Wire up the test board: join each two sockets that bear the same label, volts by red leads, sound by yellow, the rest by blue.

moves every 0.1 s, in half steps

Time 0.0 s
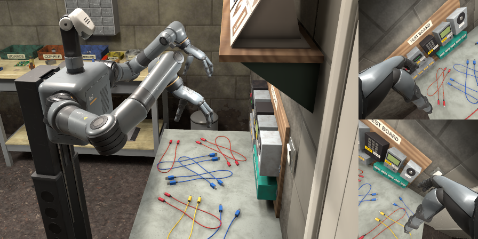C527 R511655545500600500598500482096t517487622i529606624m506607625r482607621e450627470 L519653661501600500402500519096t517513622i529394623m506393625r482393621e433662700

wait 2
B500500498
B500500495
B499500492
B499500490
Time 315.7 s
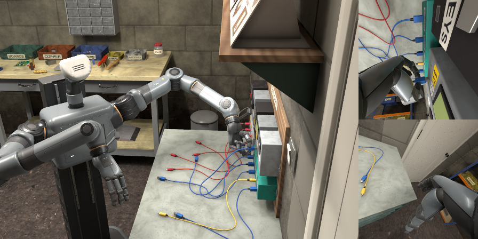C527 R442706511500600500558500418096t517487622i529606623m506607625r482607621e346677499 L569705574542505409523403505001t517467607i525443609m506455563r486457556e491666678

hold
Lt502493497i500508496m500500501r500500501
Lt501494498i499507497
Lt501495498i499506497
Lt501496499i499505497
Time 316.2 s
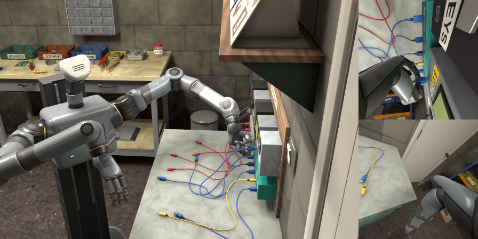C527 R442706511500600500558500418096t517487622i529606623m506607625r482607621e346677499 L569705574542505409523403505001t516467607i525443609m506455563r486457557e491666678

L500498502
L500498504m500500501r500501501
L502498506t501497499i500504498
Lm500500502r500501501
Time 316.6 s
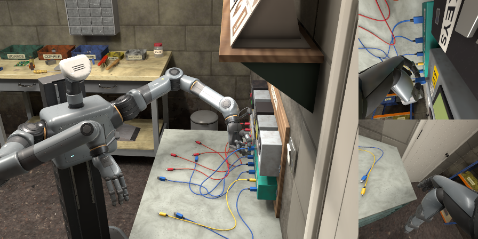C527 R442706511500600500558500418096t517487622i529606623m506607625r482607621e346677499 L569705575542505409523403505002t517467607i525443609m506455564r486457557e491666679

L500500504
L500500504t501496499i500505498
L504500502t501497499i500504498
Lr500500501
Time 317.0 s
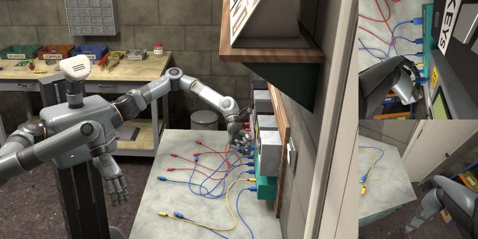C527 R442706511500600500558500418096t517487622i529606623m506607625r482607621e346677499 L569705575542505409523403505002t517467607i525442609m506455566r487458558e491666679

L504500500m500501501
Lt501496499i500505498
Li499505497m500500499
Lt501495498i499506497r500500499
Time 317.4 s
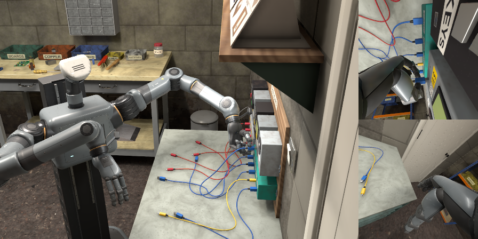C527 R442706511500600500558500418096t517487622i529606623m506607625r482607621e346677499 L569705575542505409523403505001t516467607i525442609m506456566r487458559e491666679

L504498500500498500500t502493497i500508495
L506498500500492498500t503486494i499514492
L510500501502486496500t504480490i499519487
L514500501502484496500m500500499
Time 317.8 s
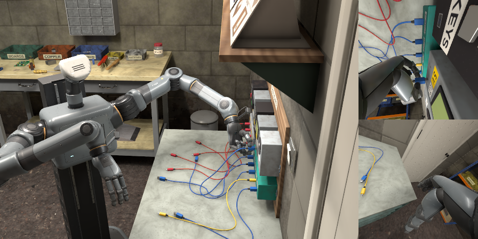C527 R442706511500600500558500418096t517487622i529606623m506607625r482607621e346677499 L570705575548506412521402505000t515465607i525442610m506455565r487458558e491666679

L516500499500486498500i499520486r500499499
L516500499500490498500
L518498501
L522498502
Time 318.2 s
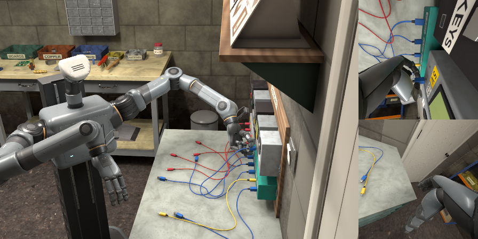C527 R441706511500600500558500418096t517487622i529606623m506607625r482607621e346677499 L571704575553505415520402506000t515465607i525442610m506455564r486457557e491666679

L524500502
L522500500
hold
hold
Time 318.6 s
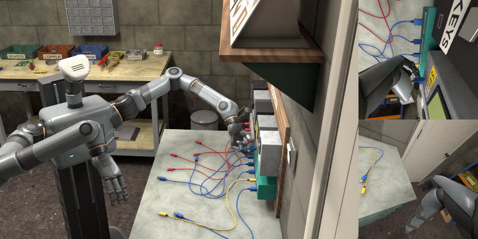C527 R441706511500600500558500418096t517487622i529606623m506607625r482607621e346677499 L572704575553505415520402506000t513465606i525442610m506455564r486457557e492665678

hold
hold
L516500501m500500499
L510500501500500500500t507484492i499518488m500500501r500501501
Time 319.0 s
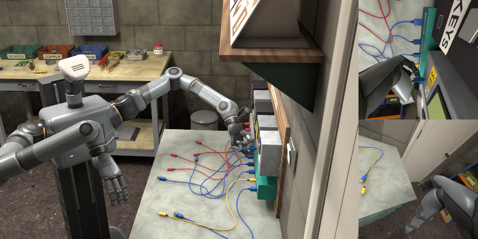C527 R441706511500600500558500418096t517487622i529606623m506607625r482607621e346677499 L572704575553505415520402506000t513465606i525442610m506455564r486457557e492665678

L504500500t505493497i499509494m500501505r500502504
L500500498t504502500i500499498m500502508r500501505
L498500498t504505501i501495499m500500506r500502507
L492500499502500498500t504506502m500499506r500501508
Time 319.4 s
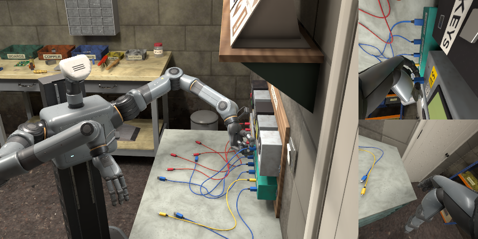C527 R442706511500600500558500419096t517487622i529606623m506607625r482607621e346677499 L572704575553505416520402506004t517468607i525439609m506457571r487460563e491665679

L486500499502502496500i500496500m500499504r500501507
L480500499502502494500t500502500i500499500r500500505
L480500497502500494500t499500500m500500502
L480500497504500494500
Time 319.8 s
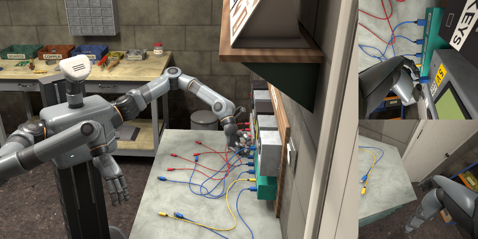C527 R442706511500600500558500419096t517487622i529606623m506607625r482607621e346677499 L568705575553505415516401504008t517471608i525437609m506456575r487460569e490666680

L482500499r500500499
L490500499502500498500m500500501r500500498
L496500500500500498500r500500498
Lm500500499r500500498
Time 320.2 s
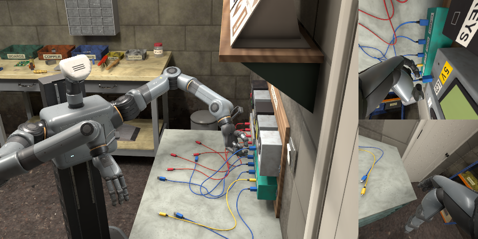C527 R442706511500600500558500418096t517487622i529606623m506607625r482607621e346677499 L566705575553505415514401503007t517470608i525437609m506456576r487460568e489666681

Lm500500499
L500500500t500498500i500502500
Lt500495500i499505500
hold
Li500505500
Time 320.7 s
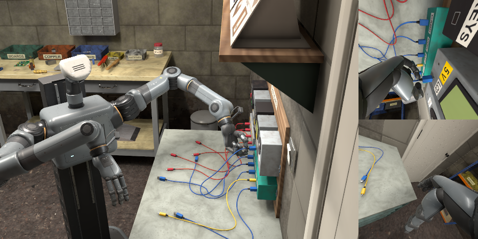C527 R442706511500600500558500418096t517487622i529606623m506607625r482607621e346677499 L566705575553505415514401503001t517466608i525441609m506456575r487460567e489666681

Lt500498500i500505500
Lt500498500i500505500
Lt500497500i500505500
Lt500496500i500499500
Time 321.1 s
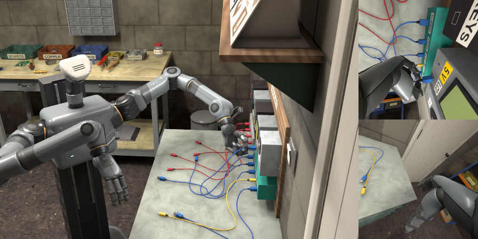C527 R442706511500600500558500418096t517487622i529606623m506607625r482607621e346677499 L566705575553505415514401503000t517464608i525446609m506456575r487460567e489666681

Lt500495500
Lt500495499
Lt500495499
Lt500495499
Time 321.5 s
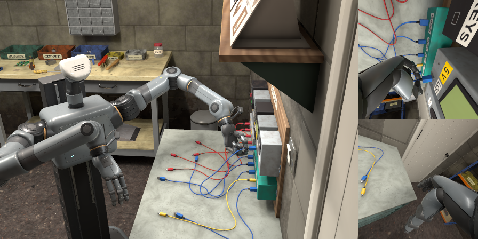C527 R442706511500600500558500418096t517487622i529606623m506607625r482607621e346677499 L566705575553505415514401503000t517460608i525443609m506456575r487460567e489666681

Lt500495499
Lt500499499
Lt501492495i499509495m500500499r500500499
Lt503485490i499516490m500500497r500500497
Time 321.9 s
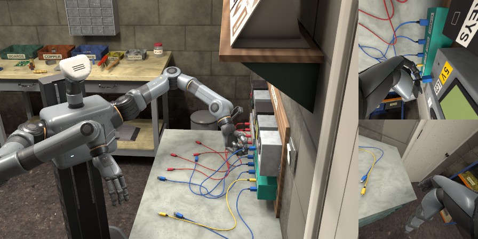C527 R442706511500600500558500418096t517487622i529606623m506607625r482607621e346677499 L566705575553505415514401503000t517459608i525444609m506456574r487460566e489666681

Lt504480486i498519486
Lt504481487i499518487m500500497r500500497
Lt504482489i499517488m500500497r500500497
L502498502m500500497r500500497
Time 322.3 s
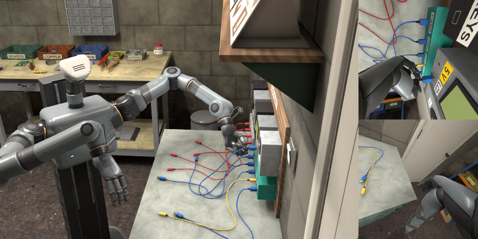C527 R442706511500600500558500418096t517487622i529606623m506607625r482607621e346677499 L566705574553505415514401503000t517455605i525446608m506456570r487460562e489666681

L504498500m500500497r500500497
L508498501m500500497r500500497
L514500501m500500497
L518500501m500500497r500499498
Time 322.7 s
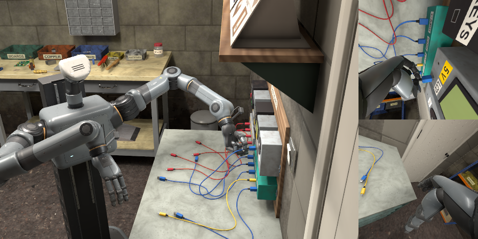C527 R442706511500600500558500418096t517487622i529606623m506607625r482607621e346677499 L566705574552505415514401503000t516454605i525446608m506456567r487460559e489666681

L522500502m500500497r500499498
L526500502m500499498
L530500502m500499498r500499499
hold
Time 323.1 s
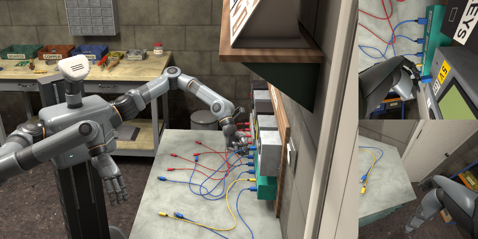C527 R441706511500600500558500418096t517487622i529606623m506607625r482607621e346677499 L567705574552506415515401502000t515454604i525446607m506455563r487458557e490665680

hold
L526498502
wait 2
L528496504
L530494504
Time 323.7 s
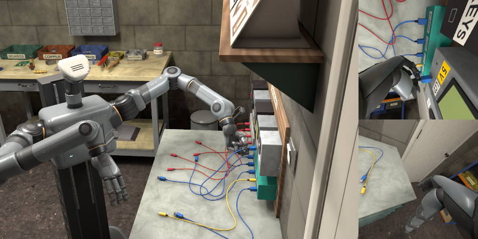C527 R441706511500600500558500418096t517487622i529606623m506607625r482607621e346677499 L568704574553506415515401503000t515454604i525446607m506455563r487458557e490665680

L532492506
L528492504
hold
hold
hold
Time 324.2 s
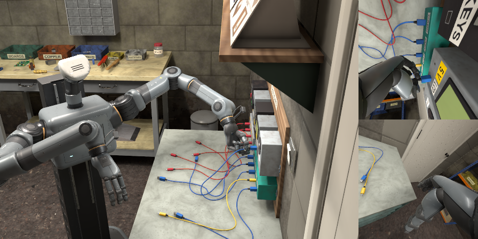C527 R441706511500600500558500418096t517487622i529606623m506607625r482607621e346677499 L568704574552506415515401502000t515453604i525445608m506455563r487458557e490665680

L520494503t506487492i499517489r500499499
L514496501500498498500t504495497i499511493m500501503r500500502
L508498501500500500500t501509503i500498499m500502507r500501505
L504500498t501519505i501489501m500499508r500503507
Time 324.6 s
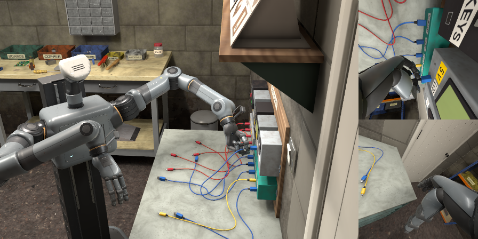C527 R442706511500600500558500419096t517487622i529606623m506607625r482607621e346677499 L568704575553506415515401502000t515455604i525445608m506456566r487458559e490665680

L500500498t501521505i501487501m500500509r500502508
Lt503519504i501488502
Lt502507500i501495501
R498500500 L498500498t501500499i500500501
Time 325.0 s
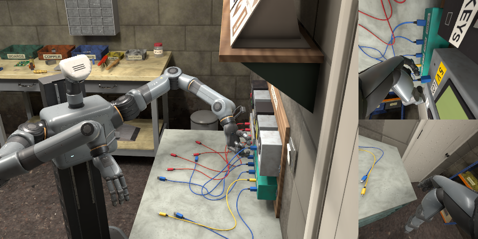C527 R442706511500600500558500419096t517487622i529606623m506607625r482607621e346677499 L568704575553506415515401503015t517476609i526432609m506456574r487460567e490665680

Li500502500
L498500498
hold
L496498504t500498500i500503500
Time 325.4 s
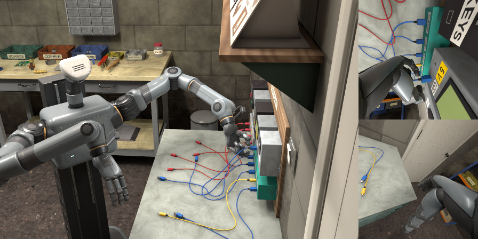C527 R442706511500600500558500419096t517487622i529606623m506607625r482607621e346677499 L568704574552506415515401502013t517475608i526433609m506457575r487460567e490665680

L476498520t500499499i500502499e480512525
L453494539502498502500t501494498i500506497m500500498r500499498
R500498502 L430478547506490506500t500499500i500501500m500499500r500499500
L419462544513478513500t500497499i500504499m500500499r500500499
